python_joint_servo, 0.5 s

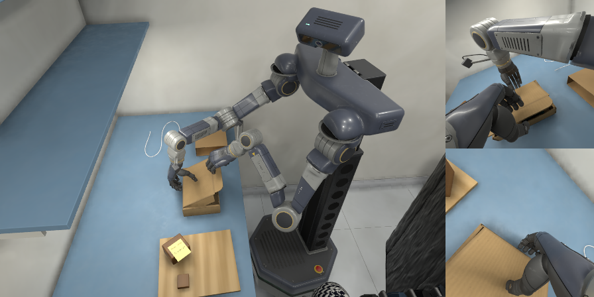R joints 2 60 -45 50 36 -96 39, 565 -50 69, -54 8 -84, 83 -12 -54, 71, tips 15 4 124, 21 90 125, 4 89 125, -13 90 121, -27 90 109. L joints 15 37 -62 116 16 -93 58, 418 -42 159, -3 -31 -95, -99 14 -1, 33, tips 15 -23 124, 21 -70 125, 4 -71 125, -12 -71 121, -27 -73 109. Torso joints 634. Base. Camera 576 809 1026, -15 -73 -67, -97 23 -3
right.servo_j([0.033, 1.054, -0.788, 0.880, 0.628, -1.671, 0.687])
right.gripper.move(0.071)
right.move_thumb(0.015, 0.004, 0.124)
right.move_index(0.021, 0.090, 0.125)
right.move_middle(0.004, 0.089, 0.125)
right.move_ring(-0.013, 0.090, 0.121)
right.move_little(-0.027, 0.090, 0.109)
left.servo_j([0.258, 0.639, -1.076, 2.020, 0.287, -1.621, 1.017])
left.gripper.move(0.033)
left.move_thumb(0.015, -0.023, 0.124)
left.move_index(0.021, -0.070, 0.125)
left.move_middle(0.004, -0.071, 0.125)
left.move_ring(-0.012, -0.071, 0.121)
left.move_little(-0.027, -0.073, 0.109)
torso.move(0.634)
base.move(0.000, 0.000, 0.000)

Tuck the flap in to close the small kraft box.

right.servo_j([0.058, 1.014, -0.810, 0.975, 0.593, -1.661, 0.718])
right.gripper.move(0.069)
right.move_thumb(0.015, 0.006, 0.125)
right.move_index(0.021, 0.091, 0.125)
right.move_middle(0.004, 0.090, 0.125)
right.move_ring(-0.013, 0.090, 0.122)
left.servo_j([0.339, 0.539, -1.182, 2.057, 0.184, -1.561, 1.007])
left.move_middle(0.004, -0.070, 0.125)
left.move_ring(-0.012, -0.070, 0.121)
